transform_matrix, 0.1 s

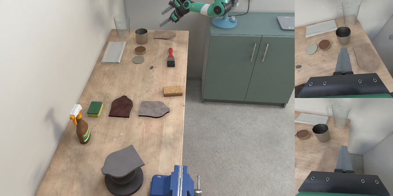R 332 -46 1036, 78 17 -60, 22 -98 0, 0. L 300 133 1036, 76 -2 -65, -3 -100 0, 0. Base. Camera -133 1785 1954, 24 -69 -69, -96 -28 -5
right matrix: 0.587 0.221 0.778 0.332 0.136 -0.975 0.175 -0.046 0.798 0.003 -0.603 1.036; gripper: 0.000
left matrix: 0.647 -0.032 0.762 0.300 -0.020 -0.999 -0.025 0.133 0.762 0.001 -0.647 1.036; gripper: 0.000
base: 0.000 0.000 0.000

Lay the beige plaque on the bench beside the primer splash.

right matrix: 0.587 0.221 0.779 0.332 0.136 -0.975 0.175 -0.045 0.798 0.003 -0.603 1.036
left matrix: 0.647 -0.032 0.762 0.300 -0.020 -0.999 -0.025 0.133 0.762 0.000 -0.647 1.036
base: 0.003 -0.020 -0.005
